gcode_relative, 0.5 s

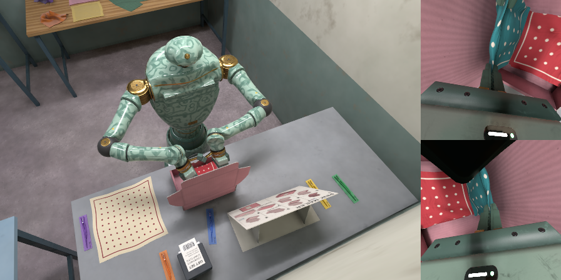R 578 -118 947, 52 36 -78, 83 -2 55, 2. L 577 -2 944, 54 -3 -84, -84 2 -54, 3. Base. Camera 1018 -267 2039, -50 22 -84, 39 92 1

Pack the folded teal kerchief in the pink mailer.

T1 G91 G1 X-29.8 Y0.0 Z-21.7 A0.2 B8.9 C0.0 S0.0
T2 G91 G1 X-29.7 Y0.0 Z-21.9 A0.1 B9.0 C0.0 S0.7
